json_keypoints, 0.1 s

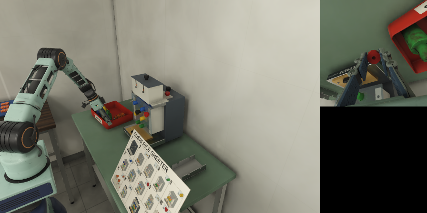R 478 405 101, 35 -17 -92, 27 96 -8, 29. Base. Camera 137 -758 841, 47 74 -48, 84 -54 0
{"arm": {"points": [435.7, 426.2, 211.4, 471.6, 381.6, 103.1, 484.8, 428.8, 99.2]}, "base": [0.0, 0.0, 0.000]}

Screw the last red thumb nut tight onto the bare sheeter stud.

{"arm": {"points": [429.3, 428.1, 214.3, 482.6, 383.2, 114.3, 480.7, 425.3, 103.8]}}
